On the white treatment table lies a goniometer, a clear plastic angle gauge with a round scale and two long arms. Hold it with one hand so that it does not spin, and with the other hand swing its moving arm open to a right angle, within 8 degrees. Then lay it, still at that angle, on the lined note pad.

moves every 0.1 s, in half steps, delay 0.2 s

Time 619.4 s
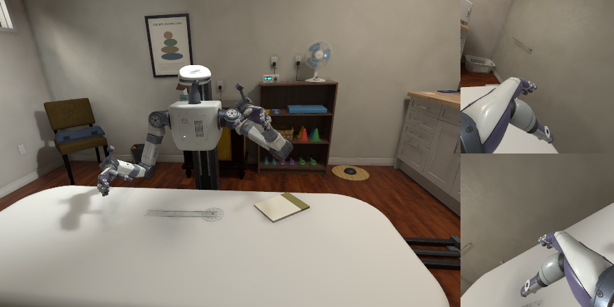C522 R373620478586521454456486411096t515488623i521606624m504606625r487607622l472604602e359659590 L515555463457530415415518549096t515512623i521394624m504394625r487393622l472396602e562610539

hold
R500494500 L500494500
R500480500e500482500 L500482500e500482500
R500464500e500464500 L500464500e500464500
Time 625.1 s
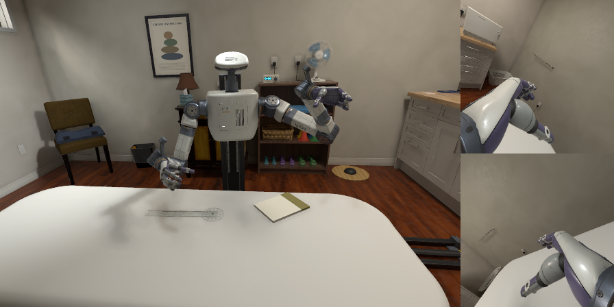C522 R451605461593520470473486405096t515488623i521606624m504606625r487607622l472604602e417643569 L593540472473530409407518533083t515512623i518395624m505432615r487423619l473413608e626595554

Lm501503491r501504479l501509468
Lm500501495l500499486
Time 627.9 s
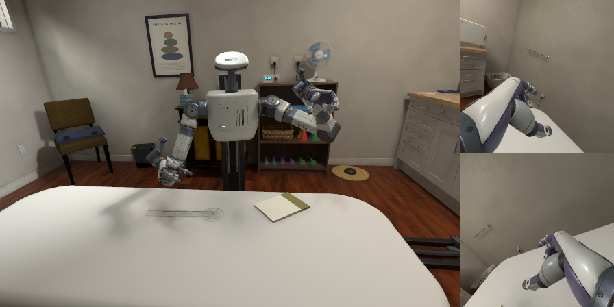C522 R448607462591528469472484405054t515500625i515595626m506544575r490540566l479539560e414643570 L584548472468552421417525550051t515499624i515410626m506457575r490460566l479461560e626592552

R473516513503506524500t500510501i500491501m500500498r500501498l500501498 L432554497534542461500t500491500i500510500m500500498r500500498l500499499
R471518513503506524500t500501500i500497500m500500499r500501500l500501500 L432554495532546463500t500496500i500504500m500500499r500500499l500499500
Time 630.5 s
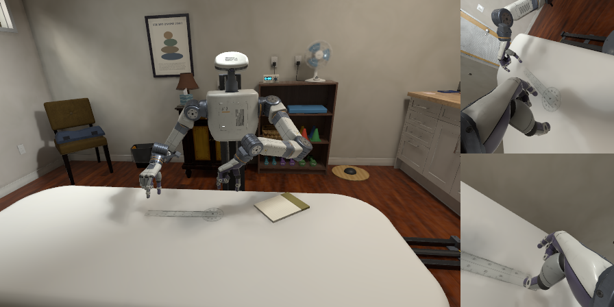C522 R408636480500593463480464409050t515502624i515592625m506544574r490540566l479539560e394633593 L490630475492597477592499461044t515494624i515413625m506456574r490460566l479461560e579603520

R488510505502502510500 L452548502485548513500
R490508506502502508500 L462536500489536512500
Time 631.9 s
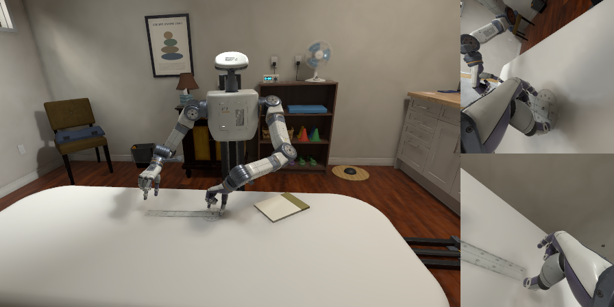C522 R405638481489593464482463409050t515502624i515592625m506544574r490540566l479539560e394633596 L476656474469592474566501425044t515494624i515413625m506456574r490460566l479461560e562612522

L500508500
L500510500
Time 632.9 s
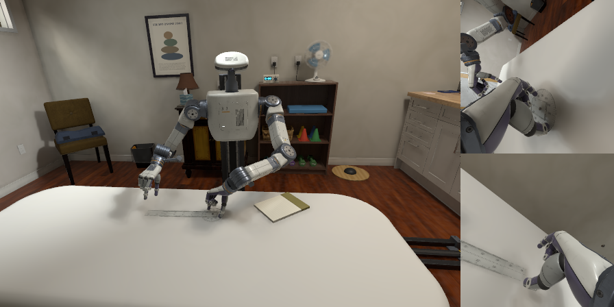C522 R405638481489593464482463409050t515502624i515592625m506544574r490540566l479539560e394633596 L476657474469591473566501425045t514494624i515413625m506456574r490460566l479461560e561613523

R495572488498500500500 L500508498
R495562482 Lt502498501
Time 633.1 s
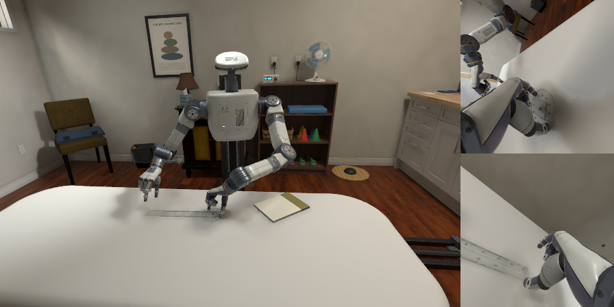C522 R404643481489593464482463409050t515502624i515592625m506544574r490540566l479539560e395633596 L476657474469591473566501425045t514494624i515413625m506456574r490460566l479461560e561613523

R495540466498498502500
R496516444498496502500 Lt502498501
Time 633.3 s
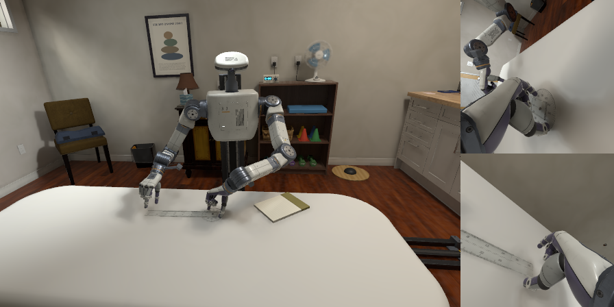C522 R404650479489592464482462409050t515502624i515592625m506544574r490540566l479539560e398635598 L476657474469591473566501425044t514494624i515412625m506456574r490460566l479461560e561613523

R495502420498494500500
R498502402496492500500
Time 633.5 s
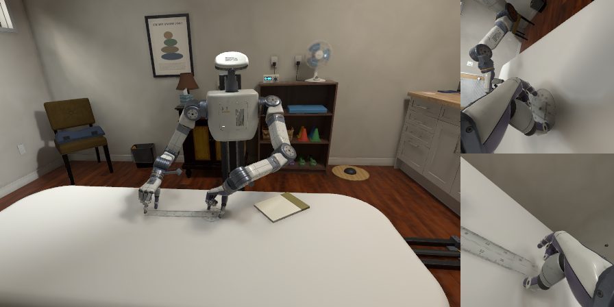C522 R403653475489592463483461409050t515502624i515592625m506544574r490540566l479539560e399636596 L476657474469591473566500425044t514494625i515412625m506456574r490460566l479461560e561613523

R505500390494492502500 Lt501498500i500504500r500500499l500500499
R513500392496490502500 Lt501494500i501508500m500500497r500500497l500500498
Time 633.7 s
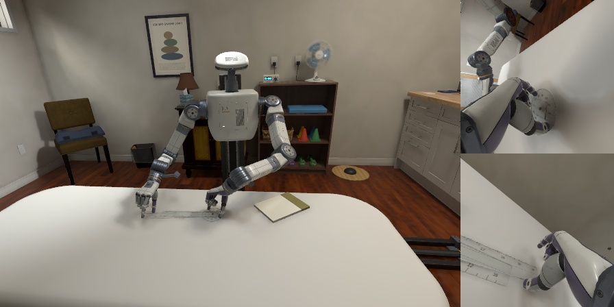C522 R403653466490592462485461409052t515501624i515592625m506544574r490540566l479539560e398636589 L476657474469591473566500425044t514494625i515412625m506456574r490460566l479461560e561613523

R523502391496488500500 Lt501493500i501509500l501500497
R530500395496488500500 Li501507500m500500497r500500497
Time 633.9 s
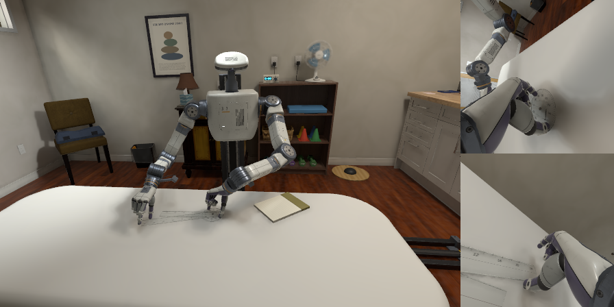C522 R404653454491591460488459409052t515500624i515592625m506544574r490540566l479539560e398636578 L476657474469591473566500425044t514494625i515413625m506456574r490460566l479461559e561613523

R542500400494488500500 Lt501495500i500503501m500500497r500500497l501500498
R550500402494488500500 Lt501499500i500500501m500500497l500500498
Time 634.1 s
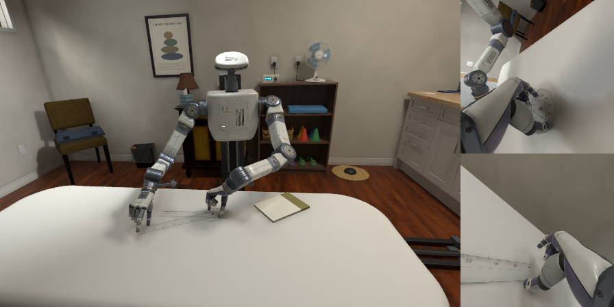C522 R406653443492591459493458409052t515501624i515592625m506544574r490540566l479539560e399634568 L476657474469591473566500425039t514491625i515417625m506456572r490460564l479461558e561613523

R558500408496486502500 Lt502500500i501498500r500499498
R566502411496486500500 Lt502502500i501498500
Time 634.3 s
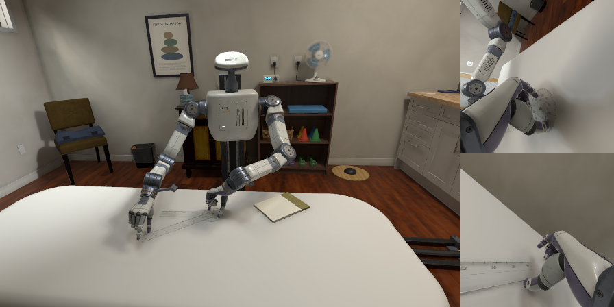C522 R411653432494590457497457410051t515501624i515592625m506544574r490540566l479539560e402633558 L476657474469591473566501425037t513490625i514418625m506456570r490460562l479461556e561613523

R572500417496486500500 Li501497500m500500501r500499501l500500501
R579500423496486500500 Lm500500502
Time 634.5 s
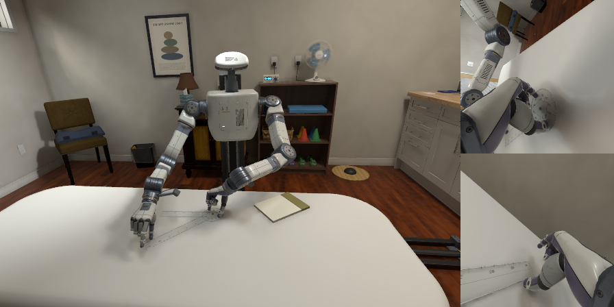C522 R418653423496590456502456410051t515501624i515592625m506544574r490540566l479539560e406631549 L476657474469591473566501425037t513489624i515417625m506456569r490460561l479460555e561613523

R585502432496486500500 Lt501503500m500500503r500500502l500500502
R589502440496484500500 Lr500500502
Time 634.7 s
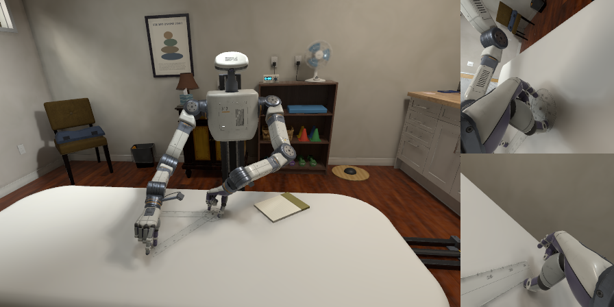C522 R426652414498589455506455411051t515501624i515592625m506544574r490540566l479539560e410628540 L476657474469591473566501425038t514490624i515417625m506456569r490459561l479460556e561613523

R594500448498484500500 Li501498500m500500502
R598502454498486500500 Ll500500501
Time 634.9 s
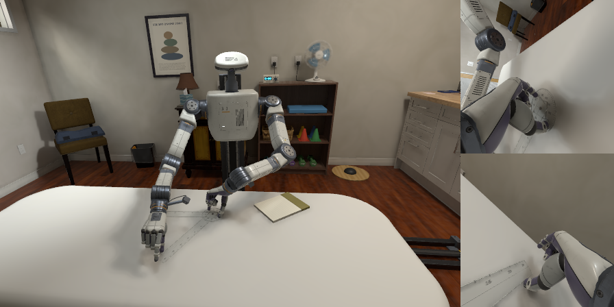C522 R435652407501589454511454412051t514501624i515592625m506544574r490540566l479539560e416625533 L476657474469591473566501425040t513491624i514416626m506456571r490459563l478460557e561613523

R600502460498486498500 Lt502501500r500500501
R589500470498486498500 Lm500500501
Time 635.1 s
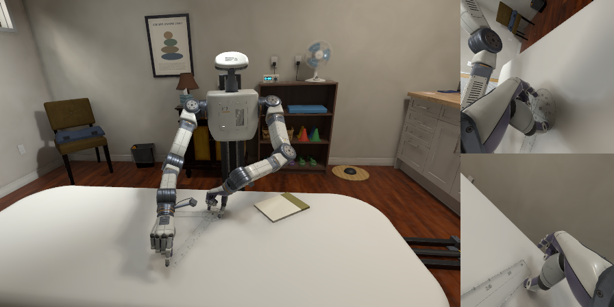C522 R445652401503588453516453413051t515501624i515592625m506544574r490540566l479539560e421621527 L476657474469591473566501425041t513492624i514415625m506456572r490459564l478460557e561613523

R573500479498488500500
R555502488498492500500
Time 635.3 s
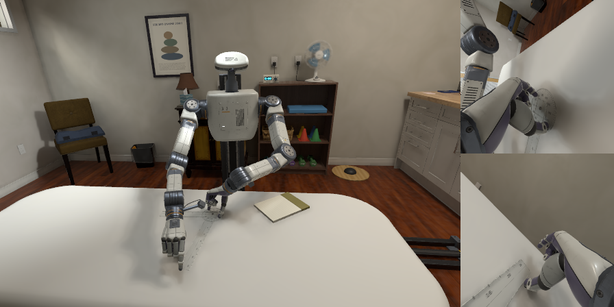C522 R456652398506588453521453414051t514501624i515592625m506544574r490540566l479539560e428618522 L476657474469591473566501425041t513492624i514415625m506456572r490459564l478461558e561613523

R528502495 Lr500500501l501500501
R508502498
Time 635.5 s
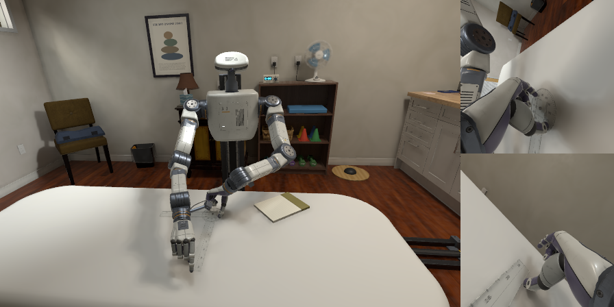C522 R463652396508588453524452415051t515502624i515592625m506544574r490540566l479539560e432615518 L476657474469591473566501425041t513492624i514415625m506457573r490459564l478461558e561613523

hold
hold
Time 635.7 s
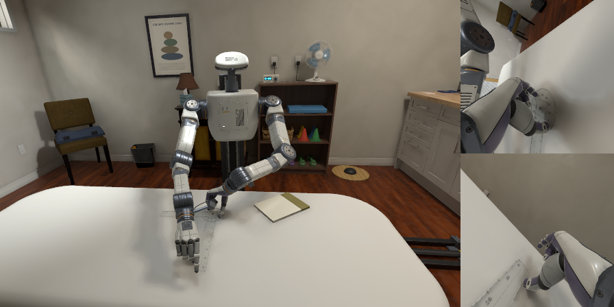C522 R465652395509588453525452416051t515502624i515592625m506544574r490540566l479539560e434614517 L476657474469591473566501425041t513492624i514415625m506457573r490459565l479461559e561613523

hold
hold
R500504498
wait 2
R492488500t501502499i500496497 L502492500
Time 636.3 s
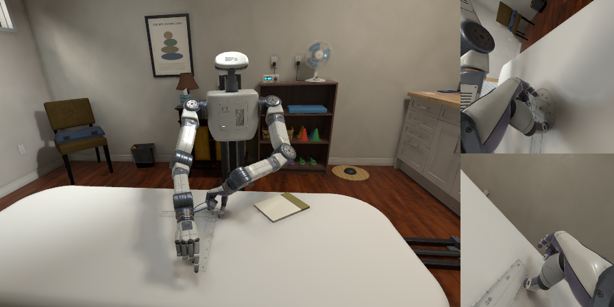C522 R465652395509588453525452416051t515502624i515592625m506544574r490540566l479539560e435614517 L476657474469591473566501425041t513492624i515415625m506457573r490459565l479461559e561613523

R486470499500498500500t502509493i501487483 L504474500t502502500i501497500
R488460501502494502500t501513484i501487483 L520448497500488504500t501504500i500496500m500500501r500500501
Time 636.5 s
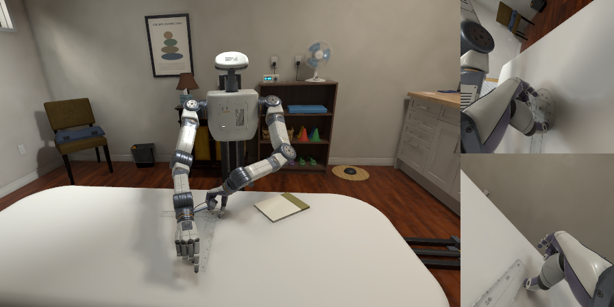C522 R465652395509588453525452416051t515502624i515592625m506544574r490540566l479539560e435614517 L476657474469591473566501425041t513492624i515415625m506457573r490459565l479461559e561613523

R496458508504486504500t500511487i500494492 L540436494502472508500t500505500i500495500
R503464522506478506500t499507496i500497501m500500499r500500499l500500499 L577448489504460510500i500496500m500500501
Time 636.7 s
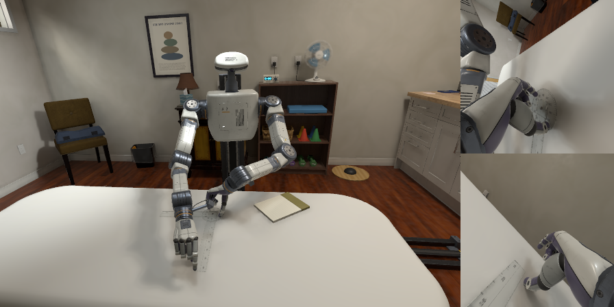C522 R464650395509588453525452416044t516505623i515585621m506544574r490540566l479539560e433614518 L476655474469592474566501425042t515493624i515414625m506457573r490459565l479461559e562612522

R504470536508472508500t500501495i500500498m501500500r500499500l501500500 L601466482505454512500
R506482548510470510500t499500496m501500500r500499500 L613478481505452514500
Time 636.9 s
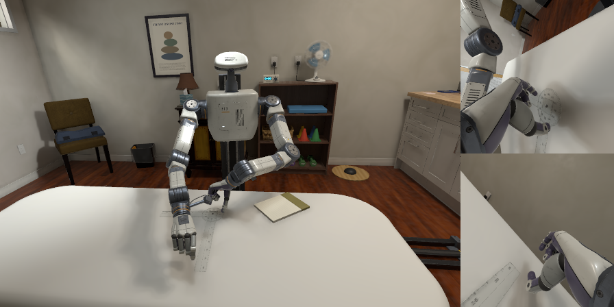C522 R463645396510589455530454416031t516515612i516578610m506544574r490540566l479539560e430613517 L480648473470591471573503432047t515496624i515411625m506457574r490459566l479461559e568612523

R508490552512468511500t500499495m500500501r500500501 L615480481505452514500t500501500
R508498556512468509500 L615482481505450514500e596506560
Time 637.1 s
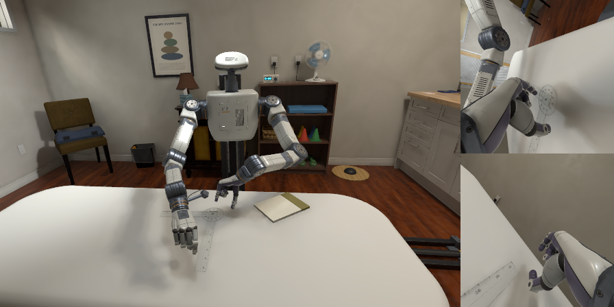C522 R464642400511590458539457419028t516517612i516577612m506544574r490540566l479539559e425612518 L491644471471590468583507445050t515497624i515409625m506457574r490459566l479461559e579614527

R508500556512468509500 L613482481505452514500
R510504556512466509500 L613482481505452514500
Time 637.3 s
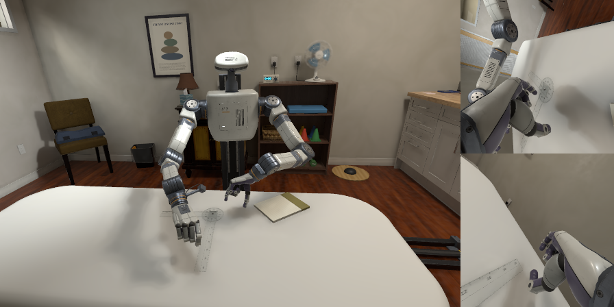C522 R465641406512592463550462422029t516516607i516578608m507544574r490540566l479539559e420612519 L503642469472589464591513461050t515498624i515408625m506457574r490459566l479461559e590616534

R510502556510466510500 L615480481503450514500
R508506554510468510500 L613480481503452512500
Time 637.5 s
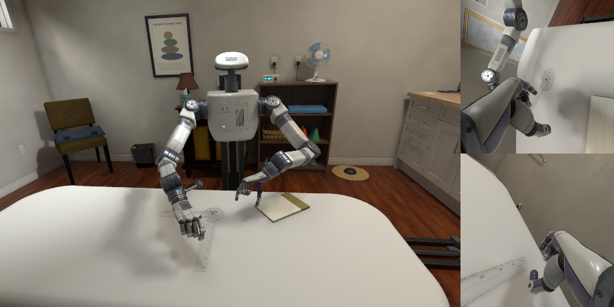C522 R466641412513594468560467427030t516516607i516578608m506544575r490540567l479539560e417612520 L515640467474588461596518479050t515498624i515408625m506457574r490459566l479461559e599616540

R508510552512468509500 L613482481505452512500
R508514552512468509500 L613482479505452514500
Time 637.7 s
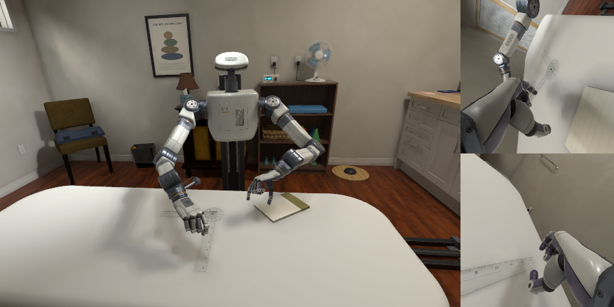C522 R467641418513595472570472434030t516516607i516578608m506544575r490540567l479539560e414612521 L528638465477588458597524497050t515498624i515408625m506457574r490459566l479461559e607616547

R508516552512468511500 L611482481503452514500
R508520552512468511500 L611480481503452512500
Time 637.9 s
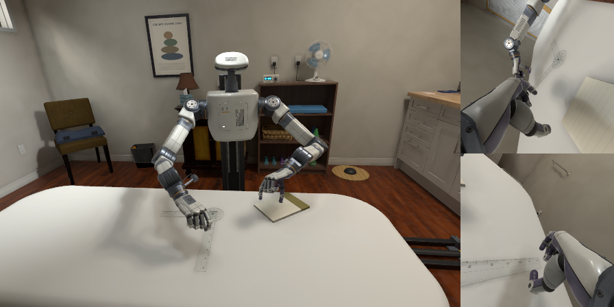C522 R467642424512597477578476442030t516516607i516578608m506544575r490540567l479539560e412612522 L540636463481588456595528515050t515498624i515408625m506457574r490459566l479461559e613614554

R508520550512468511500 L613480481505452512500
R508522548512468511500 L613480479505450512500
